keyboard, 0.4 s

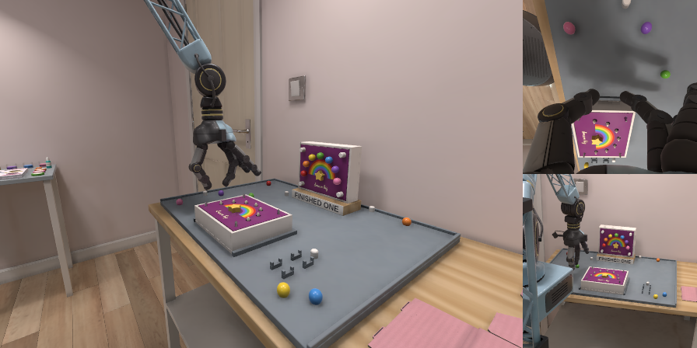R -133 177 710, 2 100 0, 82 -2 58, 35, tips 0 -30 176, 30 125 157, 0 28 178, -30 125 157. Camera 280, 0 22 98, 100 1 0

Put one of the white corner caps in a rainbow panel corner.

> a41 f19 w85 x1
